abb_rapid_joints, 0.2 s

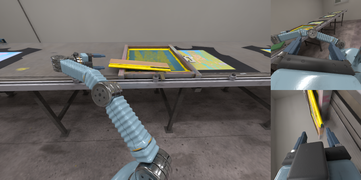R joints -7 50 12 41 72 -114 3, 618 -388 90, -16 -96 -21, 9 20 -98, 68. L joints -34 -12 -30 110 60 88 61, 328 102 175, -12 -99 -7, -92 14 -38, 94. Torso joints 246. Camera 31 -63 362, 53 -58 -62, -73 -68 0
T_ROB_R: MoveAbsJ [-6.6,50.0,12.4,41.1,72.5,-113.6,3.4], vmax, fine, tool0;
T_ROB_R: g_MoveTo 68.0;
T_ROB_L: MoveAbsJ [-34.2,-12.2,-29.5,109.8,60.1,87.6,61.4], vmax, fine, tool0;
T_ROB_L: g_MoveTo 94.0;
Set_torso [246.3];

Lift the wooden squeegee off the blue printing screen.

T_ROB_R: MoveAbsJ [-4.1,47.2,12.6,48.0,74.5,-112.9,8.1], vmax, fine, tool0;
